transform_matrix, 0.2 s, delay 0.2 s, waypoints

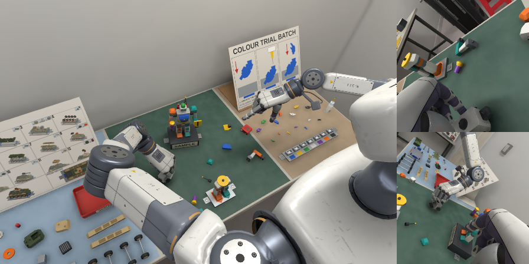R 465 -199 233, 9 24 -97, 32 91 26, 71, tips 15 -12 123, 15 104 124, 6 43 74, -10 40 66, -22 39 60. L 524 158 42, 8 -16 -98, 90 43 0, 19, tips 15 -23 124, 15 -69 126, 6 -44 74, -10 -40 66, -21 -39 59. Base. Camera 40 340 960, 51 -34 -79, -50 -87 5
right matrix: -0.942 0.324 0.086 0.465 0.335 0.910 0.244 -0.199 0.001 0.259 -0.966 0.233; gripper: 0.071; thumb: 0.015 -0.012 0.123; index: 0.015 0.104 0.124; middle: 0.006 0.043 0.074; ring: -0.010 0.040 0.066; little: -0.022 0.039 0.060
left matrix: -0.425 0.902 0.077 0.524 0.888 0.432 -0.157 0.158 -0.174 0.002 -0.985 0.042; gripper: 0.019; thumb: 0.015 -0.023 0.124; index: 0.015 -0.069 0.126; middle: 0.006 -0.044 0.074; ring: -0.010 -0.040 0.066; little: -0.021 -0.039 0.059
base: 0.000 0.000 0.000

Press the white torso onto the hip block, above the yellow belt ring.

right matrix: -0.941 0.328 0.084 0.465 0.338 0.909 0.244 -0.198 0.004 0.258 -0.966 0.232; gripper: 0.070; thumb: 0.015 -0.011 0.124; index: 0.015 0.105 0.124; little: -0.021 0.039 0.060
left matrix: -0.429 0.900 0.079 0.524 0.887 0.436 -0.154 0.158 -0.173 0.004 -0.985 0.042; gripper: 0.000; thumb: 0.015 -0.028 0.124; index: 0.015 -0.061 0.126; middle: 0.006 -0.044 0.075
base: 0.000 0.000 0.001
